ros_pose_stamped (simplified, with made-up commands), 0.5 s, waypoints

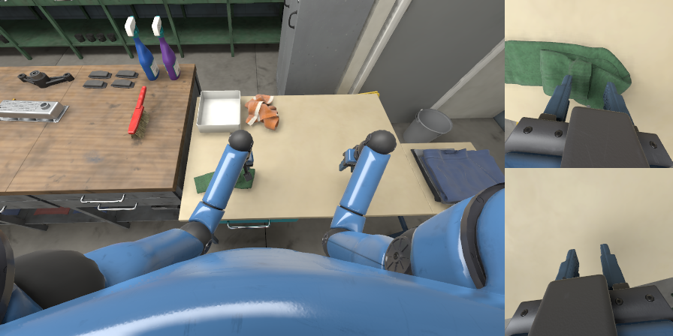R 454 -406 901, 17 -3 -99, -19 -98 0, 35. L 492 26 863, 9 8 -99, 9 -99 -7, 49. Base. Camera 96 -4 1596, 48 -3 -88, -6 -100 0
right_pose: {position: {x: 0.4544, y: -0.4056, z: 0.9012}, orientation: {x: 0.991, y: -0.097, z: 0.086, w: 0.007}}
right_gripper: {position: 0.0351}
left_pose: {position: {x: 0.4923, y: 0.0259, z: 0.8633}, orientation: {x: -0.997, y: -0.045, z: -0.045, w: 0.039}}
left_gripper: {position: 0.0493}
base: {forward: 0.0000, left: 0.0000, turn_left: 0.000}

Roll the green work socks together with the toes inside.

right_pose: {position: {x: 0.4543, y: -0.4056, z: 0.9012}, orientation: {x: 0.991, y: -0.097, z: 0.086, w: 0.007}}
left_pose: {position: {x: 0.4840, y: 0.0318, z: 0.8382}, orientation: {x: -0.995, y: -0.061, z: -0.030, w: 0.069}}
left_gripper: {position: 0.0423}
base: {forward: 0.0001, left: 0.0000, turn_left: 0.000}
